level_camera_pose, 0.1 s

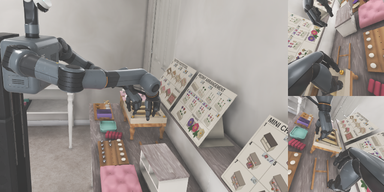R 70 506 1216, 0 100 0, 31 0 95, 42, tips 17 17 124, 26 76 124, 6 76 125, -13 40 66. L -22 575 1429, -1 98 19, -78 -13 61, 13, tips 17 -25 123, 25 -67 125, 6 -44 72, -13 -40 64. Base. Camera 759, 3 32 95, 100 -8 0
R517626554500600500531500595042t500500500i500500500m500500500r500500500 L494644607499598519422487561013t500500500i500500500m500500500r500500500 B500500500

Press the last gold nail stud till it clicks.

R518626554500600500531500595042m500499500r500501499 L493645609499598519422487561012i500499500m500500502r500500502
